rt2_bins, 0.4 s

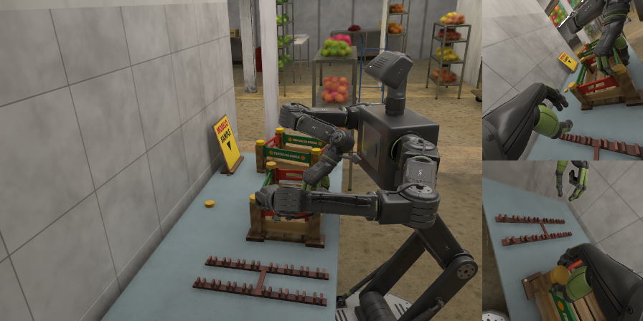R 335 128 170, 4 0 -100, 95 32 4, 38, tips 16 20 124, 25 72 125, 7 74 126, -10 43 56, -22 42 51. L 502 294 238, 7 -40 -91, -18 90 -41, 26, tips 15 -26 125, 24 -67 125, 6 -67 125, -10 -40 66, -21 -39 59. Base. Camera 618 1231 804, -3 -92 -39, -100 7 -7

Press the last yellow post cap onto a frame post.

0 150 109 162 128 128 123 96 127 121 128 127 138 128 127 135 128 128 127 133 128 126 134 128 128 128 128 128 128 185 128 128 128 128 128 128 128 128 128 128 128 128 128 128 128 128 128 128
